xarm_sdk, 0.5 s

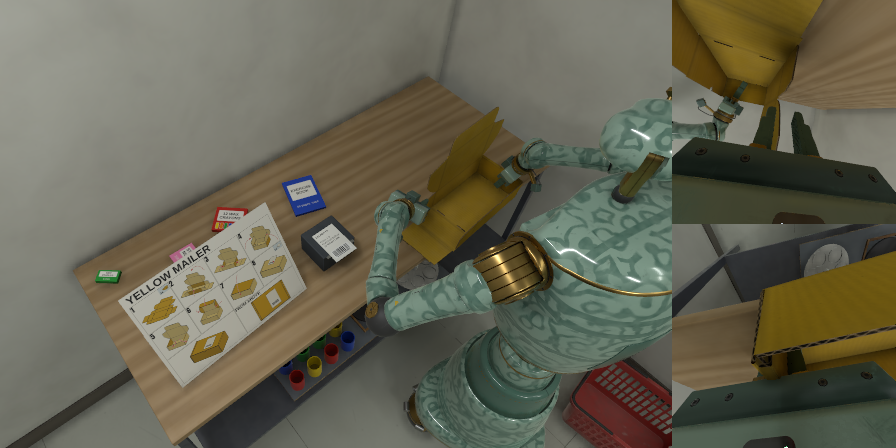R 489 -251 818, 33 8 -94, -23 97 0, 9. L 484 92 922, 38 -77 -51, 90 43 2, 23. Base. Camera -220 761 2057, 52 -28 -80, -46 -89 1
right.set_servo_cartesian([488.9, -251.4, 818.1, -179.9, 19.8, -166.4])
right.set_gripper_position(73)
left.set_servo_cartesian([483.6, 92.2, 922.3, 177.4, 59.6, 113.3])
left.set_gripper_position(180)
base.move(0.0, 0.0, 0.0)

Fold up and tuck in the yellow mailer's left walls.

right.set_servo_cartesian([489.6, -250.6, 812.4, -180.0, 20.6, -167.0])
right.set_gripper_position(54)
left.set_servo_cartesian([489.6, 107.5, 883.5, 162.8, 49.5, 117.9])
left.set_gripper_position(80)
